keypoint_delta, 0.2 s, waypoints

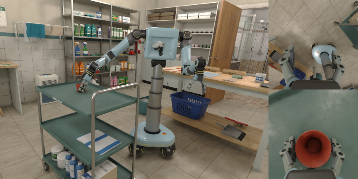R -431 405 1368, -49 84 -23, -42 0 91, 100. L 507 351 1291, 0 100 0, -100 0 0, 104. Camera 1233, 2 27 96, 100 -6 0

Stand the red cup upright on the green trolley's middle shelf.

R500501500490499523510499478 L500500500
